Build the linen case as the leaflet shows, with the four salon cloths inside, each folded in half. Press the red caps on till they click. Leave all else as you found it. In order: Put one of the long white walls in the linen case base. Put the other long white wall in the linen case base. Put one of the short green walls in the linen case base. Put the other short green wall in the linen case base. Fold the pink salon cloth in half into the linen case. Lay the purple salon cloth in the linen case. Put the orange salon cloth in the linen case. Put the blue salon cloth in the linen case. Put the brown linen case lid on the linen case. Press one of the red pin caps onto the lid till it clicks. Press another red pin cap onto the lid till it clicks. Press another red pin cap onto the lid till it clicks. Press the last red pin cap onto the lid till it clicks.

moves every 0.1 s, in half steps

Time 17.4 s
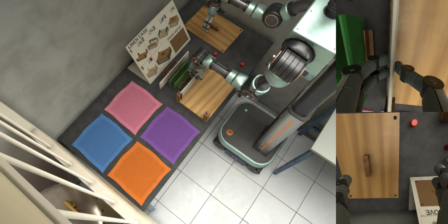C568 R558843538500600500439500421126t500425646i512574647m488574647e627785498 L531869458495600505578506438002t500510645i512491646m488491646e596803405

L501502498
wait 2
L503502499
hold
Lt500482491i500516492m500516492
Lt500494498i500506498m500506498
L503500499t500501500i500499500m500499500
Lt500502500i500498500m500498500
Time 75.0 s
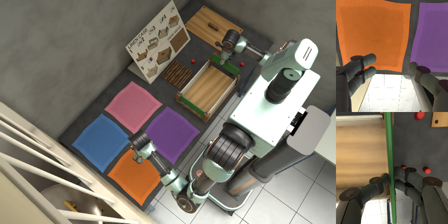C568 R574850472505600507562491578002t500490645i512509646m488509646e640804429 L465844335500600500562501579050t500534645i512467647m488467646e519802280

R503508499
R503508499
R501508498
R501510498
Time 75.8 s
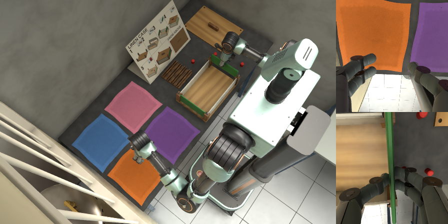C568 R574854472505600507562491578002t500490645i512509646m488509646e639804427 L465844335500600500562501579050t500534645i512467647m488467646e519802280

R503502499
hold
hold
hold
R501502498
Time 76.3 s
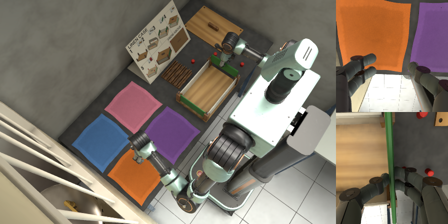C568 R574854472505600507562491578002t500490645i512509646m488509646e639805427 L465844335500600500562501579050t500534645i512467647m488467646e519802280

R501506498
R501514498
R503518499
R503520499
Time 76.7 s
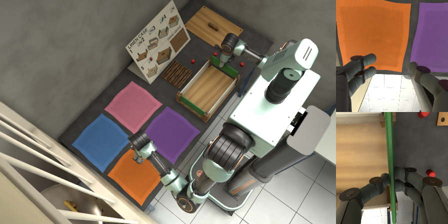C568 R574857472505600507562491578002t500490645i512509646m488509646e639805426 L465844335500600500562501579050t500534645i512467647m488467646e519802280

R501518498
R501520498
R501520498
R503520499
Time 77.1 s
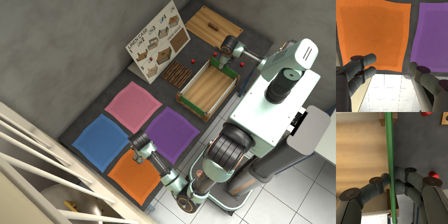C568 R574862472505600507562491578002t500490645i512509646m488509646e638806424 L465844335500600500562501579050t500534645i512467647m488467646e519802280

R501518498
R501518498
R501518498
R501516498t500523487i500481490m500481490
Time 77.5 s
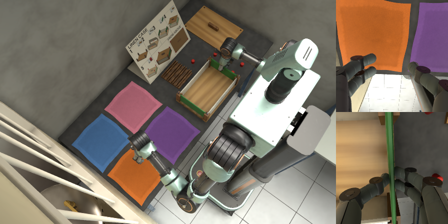C568 R574866472505600507562491578002t500490645i512509646m488509646e637806423 L465844336500600500562501579050t500534645i512467647m488467646e519802280

R503512499
R501510498
R501508498
R501504498
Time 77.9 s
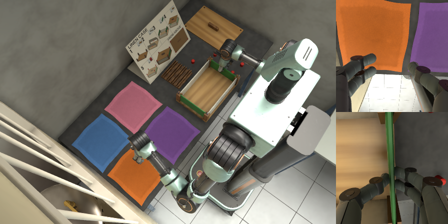C568 R574869472505600507562491578002t500490645i512509646m488509646e636807422 L465844335500600500562501579050t500534645i512467647m488467646e519802280

R501502498
R501502498
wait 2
Rt500512495i500490496m500490496
R503498499t500499500i500499500m500499500
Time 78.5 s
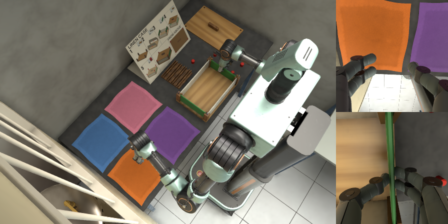C568 R574869472505600507562491578002t500490645i512509646m488509646e636807422 L465844335500600500562501579050t500534645i512467647m488467646e519802280

Rt500498500i500501500m500501500
Rt500497500i500502500m500502500
Rt500497500i500504500m500504500
R501498498t500494500i500507500m500507500
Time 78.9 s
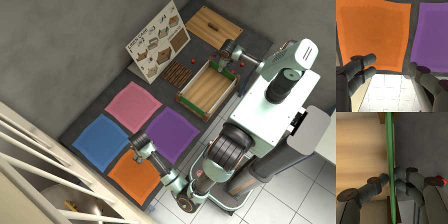C568 R574869472505600507562491578008t500486645i512512646m488511646e636807422 L465844335500600500562501579050t500534645i512467647m488467646e519802280

hold
hold
R503490499t500496500i500504500m500504500 L500498500500502500500
R503480499t500489500i500511500m500512500 L496498503500506500500
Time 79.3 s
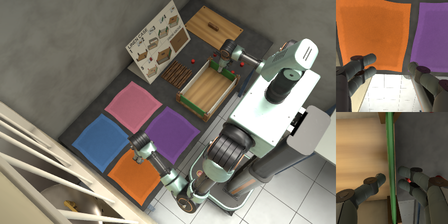C568 R574868471505600507562491578019t500481645i512518646m488517646e636807422 L464844335500600500562501578050t500534645i512467647m488467646e519802280

R503470499t500485500i500515500m500516500 L495498504500510500500
R500462500i500513500m500513500 L493498505500512500500
R500456500 L492498507500514500500
R498456499500498500500 L493498510500516500500
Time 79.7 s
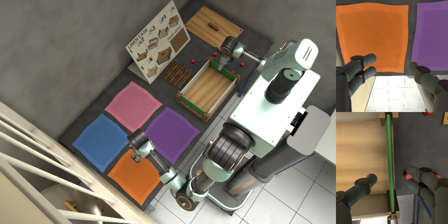C568 R574862471505600507562491578046t500467645i512531647m488531646e638806424 L463844337500600499567500574050t500534645i512467647m488467646e518802282

R484462496498490499500 L494498524500520500500
R467466494497482501500 L497498541500524500500
R450472492495474502500 L498496555500530500500
R442474490495468502500 L499496563500534500500
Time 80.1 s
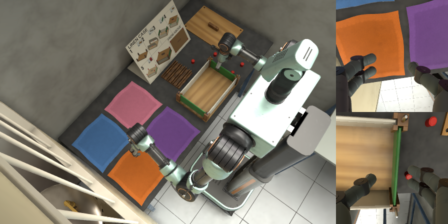C568 R568854470504600506553493585049t500466645i512533647m488533646e632807424 L462843344500600500580500560050t500534645i512467647m488467646e519806293

R438476490495464502500 L499496567500536500500
R437474487495464502500 L501494568502536501500
R438474488495466502500 L502494566502534501500
R439474487495466502500 L503494564500534500500
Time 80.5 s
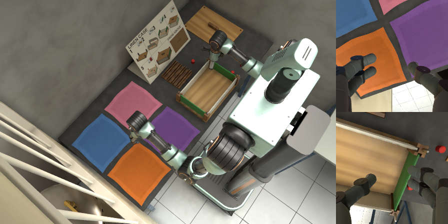C568 R555850468502600503530497595049t500466645i512533647m488533646e617809422 L461843358500600500592500539050t500534645i512467647m488467646e521808311

R438476488495464502500 L501496564500534500500
R439480491496464503500 L497496562500534500500
R440484494497466501500 L495494554500532500500
R442488495499466502500 L494494546502530501500
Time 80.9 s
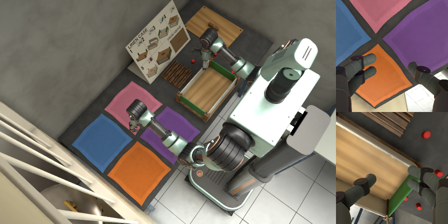C568 R542846467500600500505500600050t500466645i512533647m488533646e603808420 L460842371501600500599500516050t500534645i512467647m488467646e521806325

R442490495500464500500 L495494545502528501500
R442490495502464501500 L495494545502528501500
R444488496500466500500 L493494544499526502500
R441488496500464500500 L492496546499528502500
